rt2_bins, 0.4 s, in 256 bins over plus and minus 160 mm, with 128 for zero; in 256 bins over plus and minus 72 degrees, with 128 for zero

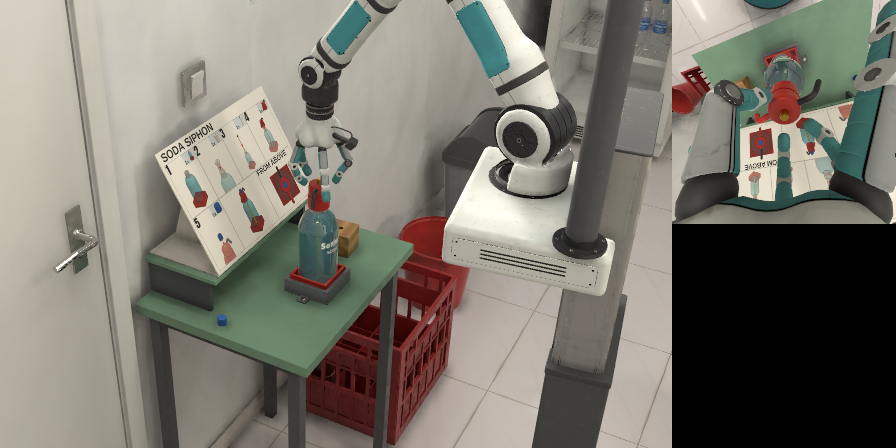R 527 -138 298, 0 0 -100, 98 18 0, 56, tips 0 -36 146, 113 -37 129, 21 29 146, -21 29 146, -112 -37 130. Camera -114 1542 1311, 28 -80 -53, -94 -35 2

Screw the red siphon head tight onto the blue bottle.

0 128 128 110 128 128 147 192 128 134 128 128 128 128 125 123 128 132 123 128 128 128 128
